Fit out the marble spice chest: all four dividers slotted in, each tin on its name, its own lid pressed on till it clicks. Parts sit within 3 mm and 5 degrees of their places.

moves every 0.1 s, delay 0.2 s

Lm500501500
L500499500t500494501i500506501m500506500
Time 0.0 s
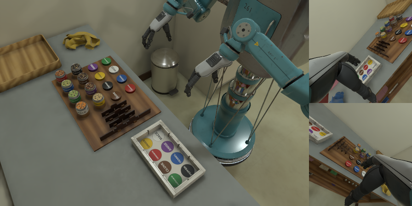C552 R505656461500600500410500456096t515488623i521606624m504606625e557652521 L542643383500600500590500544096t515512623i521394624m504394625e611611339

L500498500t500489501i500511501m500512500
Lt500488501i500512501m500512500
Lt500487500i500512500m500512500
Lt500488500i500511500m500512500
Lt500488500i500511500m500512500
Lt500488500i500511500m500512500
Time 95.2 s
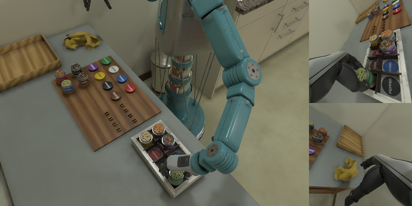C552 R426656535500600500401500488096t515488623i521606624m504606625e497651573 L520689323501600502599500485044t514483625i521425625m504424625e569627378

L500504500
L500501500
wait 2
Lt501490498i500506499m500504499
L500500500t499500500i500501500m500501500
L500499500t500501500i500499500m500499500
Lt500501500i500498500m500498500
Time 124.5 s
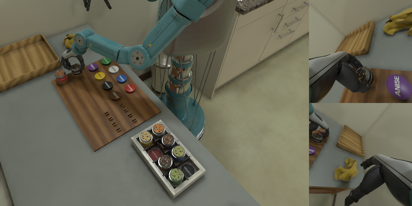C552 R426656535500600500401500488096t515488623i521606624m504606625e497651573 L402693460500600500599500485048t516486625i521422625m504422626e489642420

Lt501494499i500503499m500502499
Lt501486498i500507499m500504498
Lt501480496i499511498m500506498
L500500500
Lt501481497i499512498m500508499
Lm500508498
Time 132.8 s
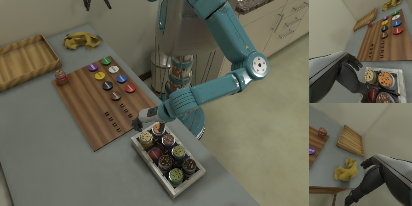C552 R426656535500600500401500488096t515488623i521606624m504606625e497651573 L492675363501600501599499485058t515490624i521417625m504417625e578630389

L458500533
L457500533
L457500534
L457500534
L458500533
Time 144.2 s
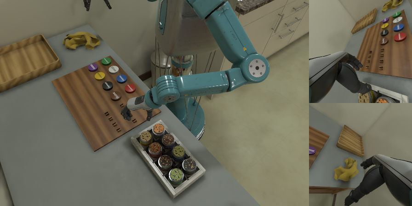C552 R426656535500600500401500488096t515488623i521606624m504606625e497651573 L483678379500600499599500485058t515490625i521417625m504416626e575629385

L470503547
L471506546
L472509546e467530521
L472514546
L474523542
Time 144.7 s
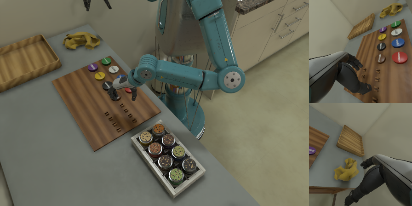C552 R426656535500600500401500488096t515488623i521606624m504606625e497651573 L467680405500600500599500484058t515490625i521417625m504416626e559643391

L478530535
L486532523
L493529512
L498518504
L500506501500500500500
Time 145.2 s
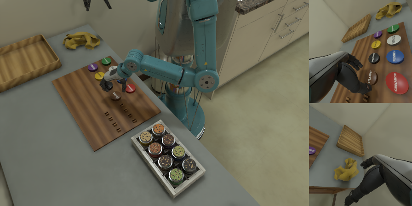C552 R426656536500600500401500488096t515488623i521606624m504606625e497651573 L455694423500600500599500484058t515490625i521417625m504416626e549653403

L501501500
hold
L500501499
L500504499
L500508498
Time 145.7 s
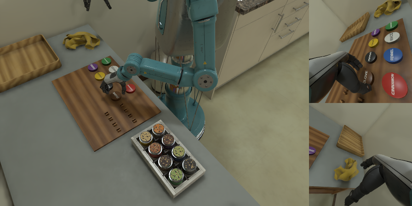C552 R426656535500600500401500488096t515488623i521606624m504606625e497651573 L455697424500600500599500484058t515490625i521417625m504416626e549653404

L500511499
L500511500
L500509500
L500506500
hold
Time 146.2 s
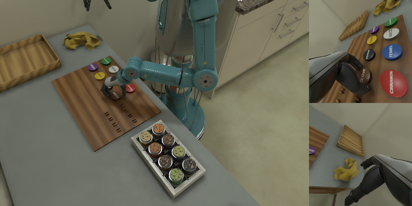C552 R426656535500600500401500488096t515488623i521606624m504606625e497651573 L455702423500600500599500484058t515490625i521417625m504416626e550653405

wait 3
Lt500497500i500503500m500503500
Lt500495500i500505500m500505500
Li500505500m500505500
Lt500496500i500505500m500506500
Lt500496500i500505500m500506500
Lt500501500i500505500m500502500
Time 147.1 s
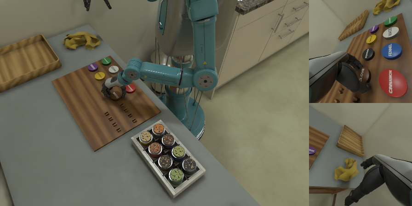C552 R426656535500600500401500488096t515488623i521606624m504606625e497651573 L455703423500600500599500484049t515486625i521422625m504422626e550653405

Lt500496499i500502499m500501499
Lt501488498i500505499m500503498
Lt501481497i500509498m500505498
Lt501481497i499511498m500506498
Lt501481497i499512498m500508499
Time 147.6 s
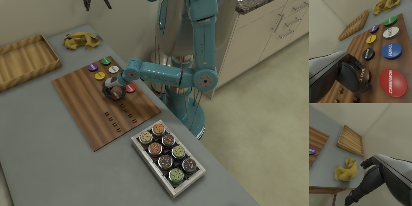C552 R426656535500600500401500488096t515488623i521606624m504606625e497651573 L455703423500600500599500484046t515485624i521424625m504424625e550653405

hold
hold
hold
L502485496
L506471489
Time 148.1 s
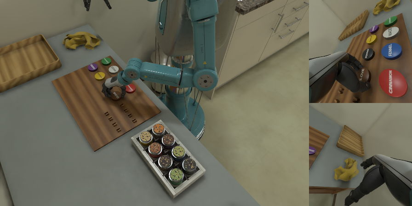C552 R426656535500600500401500488096t515488623i521606624m504606625e497651573 L455703423500600500599500484044t515484624i521425625m504424626e550653405

L515468478
L522471467
L526477459
L528483456e530471473
L529489454e531470478
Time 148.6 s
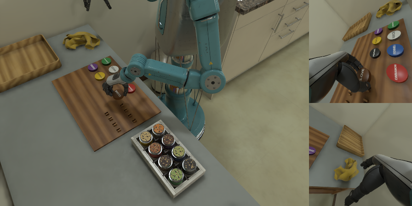C552 R426656535500600500401500488096t515488623i521606624m504606625e497651573 L462689412499600500599501484044t515484624i521425625m504424626e558644392

L529493454
L530496453
L530497453
L530499453e521472492
L530500453e518476496
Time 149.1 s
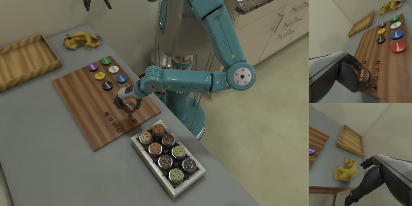C552 R426656535500600500401500488096t515488623i521606624m504606625e497651573 L478684387499600500599501484044t515484624i521425625m504424626e575626382

L530500453e514480498
L530500453e510492504
L530501454e506502507
L530501454500500499500e502503503
L530501454e499499498
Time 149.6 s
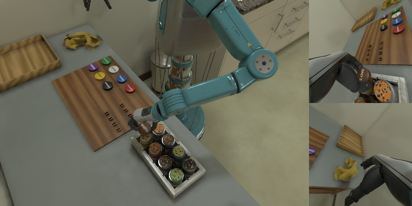C552 R426656535500600500401500488096t515488623i521606624m504606625e497651573 L495683361499600500599501484044t515484624i521425625m504424626e582619383

L529500455
L524500461
L518500471
L510500484
hold
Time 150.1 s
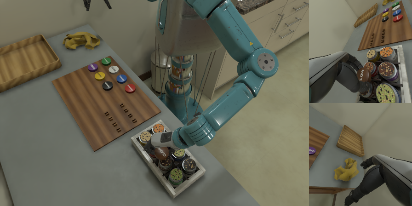C552 R426656535500600500401500488096t515488623i521606624m504606625e497651573 L510684337500600501599500484044t515484624i521425625m504424626e580619380

hold
hold
L500505501499500500500t501478496i500513498m500508498
L500509502498500501500t501477496i500514498m500509498
L500510501
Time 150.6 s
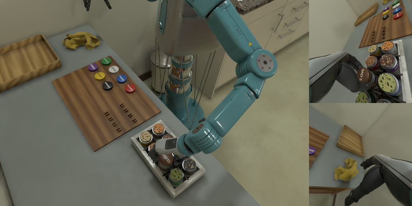C552 R426656535500600500401500488096t515488623i521606624m504606625e497651573 L511684335500600500599500484044t515484624i521425625m504424626e579619380

L499510501i499514497
L500510500
L500509500
L500508500
L501510500
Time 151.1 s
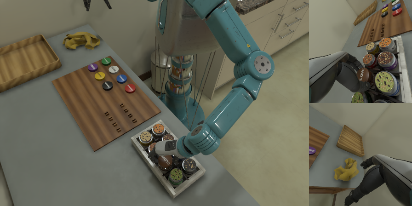C552 R426656535500600500401500488096t515488623i521606624m504606625e497651573 L511689336499600498599501484044t515484624i521425625m504425626e578622381

hold
L501508500
hold
hold
L501504500t500488498i500506499m500504499
L501501500t499500500i500500501m500501500
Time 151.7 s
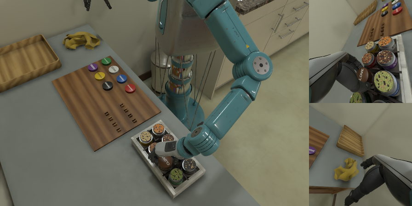C552 R426656536500600500401500488096t515488623i521606624m504606625e497651573 L510690336499600498599501484044t515485625i521426625m504425625e578622381

L501501500t500501500i500499500m500499500
Lt500501500i500499500m500498500
Lt500501500i500498500m500498500
Lt500502500i500498500m500497500
L500498500t500503500i500497500
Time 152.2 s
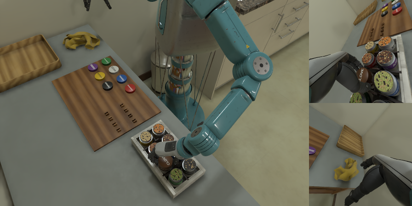C552 R426656536500600500401500488096t515488623i521606624m504606625e497651573 L511690336499600498599501484049t515487624i521424625m504423625e578622381

L500487500t500503500i500494500m500495500
L499475501
L496474509
L492479519
L487486529m501499500e509503511
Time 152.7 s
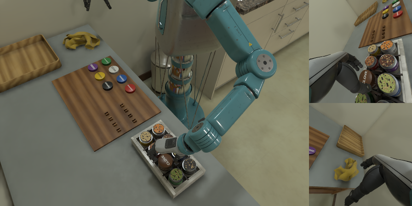C552 R426656535500600500401500488096t515488623i521606624m504606625e497651573 L510682337499600498599500484058t515490625i521417625m503417625e581619381

L481490536e506507512
L477494540
L476496542t500499500
L475498542501500500500
L473498542
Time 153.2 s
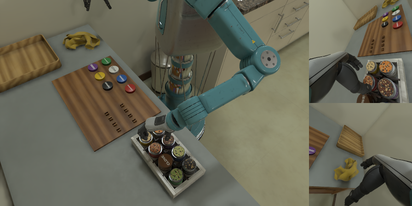C552 R426656535500600500401500488096t515488623i521606624m504606625e497651573 L499676359500600498599500484058t515490624i521417625m504417625e584620386

L472499542
L472499542
L473500542
L474500542501500500500
L476501542
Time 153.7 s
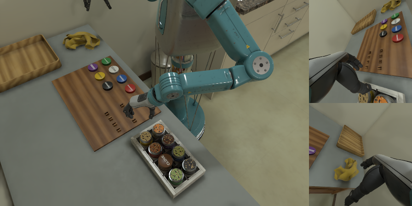C552 R426656535500600500401500488096t515488623i521606624m504606625e497651573 L484676382500600499599500484058t515490625i521417625m504417625e579626386

L477502543
L480503545
L484505546e481527517
L489507547e485527524
L494510549
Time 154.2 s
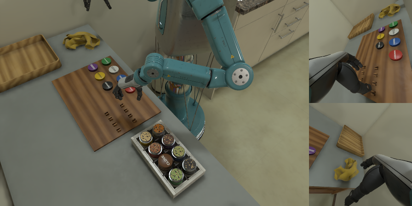C552 R426656535500600500401500488096t515488623i521606624m504606625e497651573 L474678404500600499599500485058t515490625i521417625m504417625e568638390

L498514549501500500500
L500518547
L499524541
L497529534
L497530522
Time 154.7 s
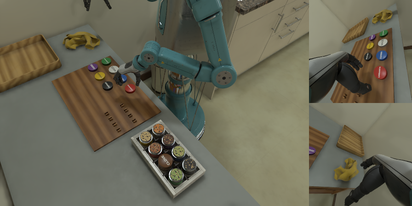C552 R426656536500600500401500488096t515488623i521606624m504606625e497651573 L472687429500600500599500485058t515490625i521417625m504417625e565649407

L498526511
L499516504
hold
hold
hold
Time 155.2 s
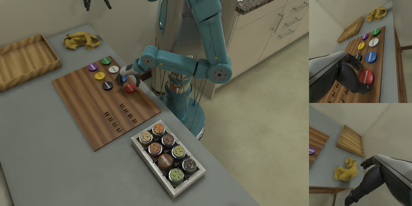C552 R426656535500600500401500488096t515488623i521606624m504606625e497651573 L471697435500600500599500485058t515490625i521417625m504417625e564651413

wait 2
L501504499
L501508499
L500510499
L500511500
L500509500
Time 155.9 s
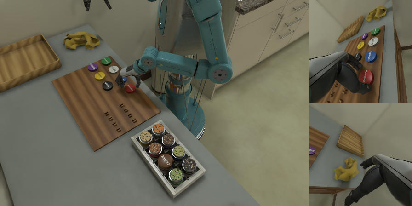C552 R426656535500600500401500488096t515488623i521606624m504606625e497651573 L471700435500600500599500485058t515490625i521417625m504417625e565651413

L500506500
hold
hold
hold
Lt500495500i500505500m500505500
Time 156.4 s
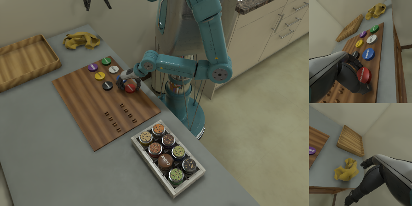C552 R426656535500600500401500488096t515488623i521606624m504606625e497651573 L471703435500600500599500485058t515490625i521417625m504417625e565651413

hold
Li500505500m500505500
Lt500496500i500505500m500505500
Lt500496500i500505500m500505500
Lt500500499i500501500m499500500
Lt501493499i500503499m500501499
Lt501485498i499508499m500503499
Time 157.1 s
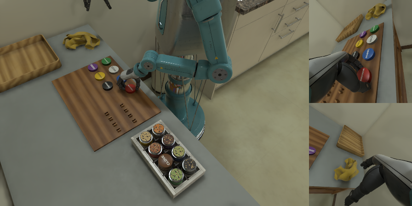C552 R426656535500600500401500488096t515488623i521606624m504606625e497651573 L471703435500600500599500485048t515486624i521423626m504423626e565651413

Lt501480497i499511498m500506498
Lt501482497i499511498m500506499
Lt501482497i500513498m500508499
hold
hold
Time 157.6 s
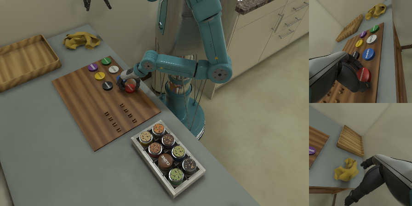C552 R426656535500600500401500488096t515488623i521606624m504606625e497651573 L471703435500600500599500485045t515484624i521424625m504424625e565651413

hold
L502485496
L504470489
L508466475
L513470463
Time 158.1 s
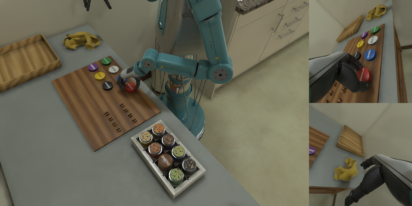C552 R426656536500600500401500488096t515488623i521606624m504606625e497651573 L472696433500600500599500485044t515484624i522425625m504424626e566650410

L517477455
L518484451e520468464
L518489449e521464467
L518493448e520462470
L518497447e517462474
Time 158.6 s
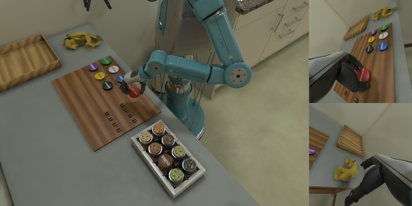C552 R426656535500600500401500488096t515488623i521606624m504606625e497651573 L481685409500600500599500485044t515484624i522425625m504424626e575635391

L518499447500500500500e514463479
L518499447e511466483
L518499447e510481495
L518500447e508500507
L519501447e504511512
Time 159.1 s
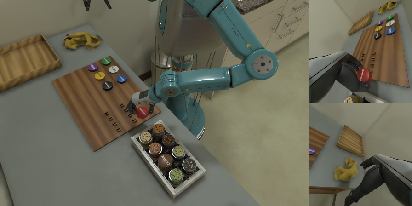C552 R426656535500600500401500488096t515488623i521606624m504606625e497651573 L490683380500600500599500484044t515484624i522425625m504424626e583617381

L519501448e499507504
L519500450
L515500457
L511500467
L506500482
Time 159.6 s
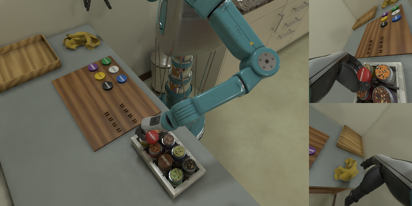C552 R426656535500600500401500488096t515488623i521606624m504606625e497651573 L500684352500600501599501484044t515484624i522425625m504424626e582619382

L503500494
hold
hold
L499505501498500500500t501479496i499513497m501508498
L499509502497500501500t501478496i499514497
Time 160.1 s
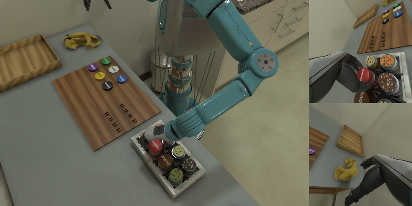C552 R426656535500600500401500488096t515488623i521606624m504606625e497651573 L502684348500600500599500485044t515484624i522425625m504424626e581619381

L500510502t501477495i499515497
L500509501
L500509500
L500509500
L500508500
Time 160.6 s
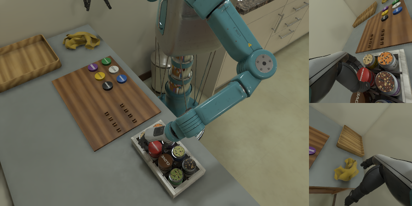C552 R426656535500600500401500488096t515488623i521606624m504606625e497651573 L502688348499600498599501484044t514484624i521425625m504424626e581621383

L501509500
L501509500
L501508499
hold
hold
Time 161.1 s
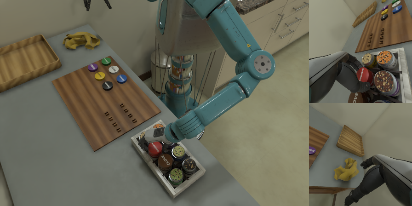C552 R426656536500600500401500488096t515488623i521606624m504606625e497651573 L501690348498600497599501484044t515484624i521426625m505425625e580622383

L501504499t501482497i499510498m500505498
L501501499t500494500i500503500m500502500
Lt500501500i500499500m500499500
Lt500501500i500499500m500499500
Lt500502500i500499500m500498500
L500501500t500502500i500498500m500498500
L500498500t500503500i500498500m500498500
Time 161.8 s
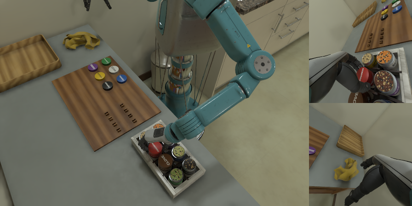C552 R426656536500600500401500488096t515488623i521606624m504606625e497651573 L502690348499600498599501484049t515486624i522423625m504422625e580622383

L500485500t500504500i500494500m500495500
L499473502t500502500
L494473510e504497502
L486478520e501504505
L479486532
